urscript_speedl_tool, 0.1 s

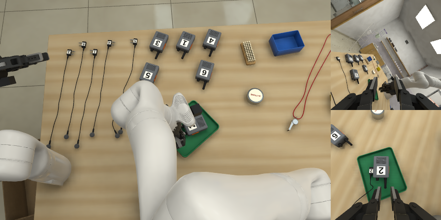R 42 826 222, 31 95 9, 38 -4 -93, 20. L -344 683 383, 97 -9 20, 2 -86 -51, 37. Camera 922, 0 95 33, 100 0 0

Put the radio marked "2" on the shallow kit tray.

speedl(in_tool([0.032, 0.002, -0.144, 0.00, 0.00, 0.00]), a=5) # right
rq_move(195) # right
speedl(in_tool([0.000, 0.000, 0.000, 0.00, 0.00, 0.00]), a=5) # left
rq_move(146) # left
